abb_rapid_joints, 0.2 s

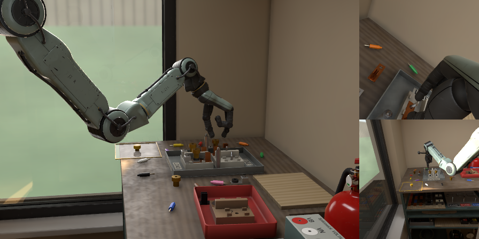R joints -30 33 87 -21 -89 29, 694 291 104, 0 -1 -100, 100 -9 0, 11, tips 20 34 149, 21 78 150, 8 52 88, -13 48 80. Torso joints 640. Base. Camera 219 -1144 500, 22 95 -22, 97 -23 0
MoveAbsJ [-30.2,33.1,87.2,-21.0,-89.0,29.5], vmax, fine, tool0;
g_MoveTo 11.3;
Set_thumb [19.7,34.3,148.6];
Set_index [20.7,77.9,150.2];
Set_middle [8.3,51.5,88.5];
Set_ring [-13.2,48.4,79.6];
Set_torso [639.9];
Set_base [0.0,0.0,0.0];

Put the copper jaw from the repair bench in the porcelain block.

MoveAbsJ [-32.0,37.9,76.5,-21.0,-83.4,31.4], vmax, fine, tool0;
g_MoveTo 11.4;
Set_thumb [19.6,34.4,148.6];
Set_index [20.8,77.8,150.2];
Set_middle [8.3,51.7,88.9];
Set_ring [-13.1,48.4,79.7];
